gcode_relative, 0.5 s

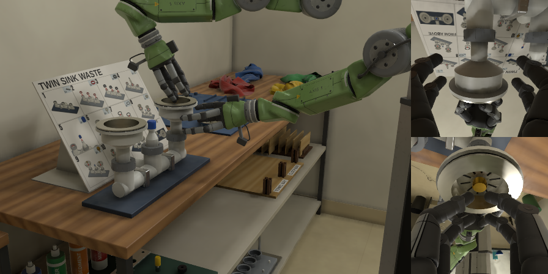R 501 -334 211, -43 19 -88, -39 -92 0, 13, tips 18 -14 147, 18 15 147, -18 15 146, -18 -15 146. L 469 -309 145, 80 -56 -20, 58 82 0, 102, tips 18 59 147, 18 -59 147, -18 -59 147, -18 59 147. Base. Camera 836 884 492, -30 -90 -31, -95 32 0

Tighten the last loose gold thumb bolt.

T1 G91 G1 X-0.9 Y-3.2 Z-4.8 A0.2 B0.0 C17.5 S13.1
T2 G91 G1 X33.2 Y-23.2 Z0.3 A0.0 B0.0 C0.0 S93.8
T2 M100 (thumb) 0.0 -5.2 0.4
T2 M100 (index) 0.0 6.2 0.9
T2 M100 (middle) 0.0 5.6 -0.2
T2 M100 (ring) 0.0 -5.2 0.0
